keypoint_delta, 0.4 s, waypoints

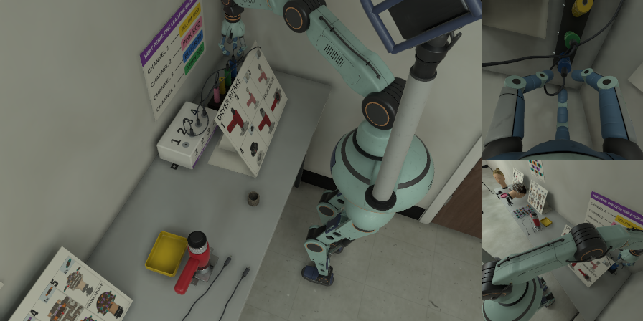R -28 1111 1362, 0 100 0, -79 0 61, 34, tips 0 -25 147, 21 13 147, -21 12 147. Base. Camera 1276, 0 81 59, 100 0 0

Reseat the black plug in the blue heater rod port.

R499507500497500503504500498t500501500i499499500m502499500 B500500500
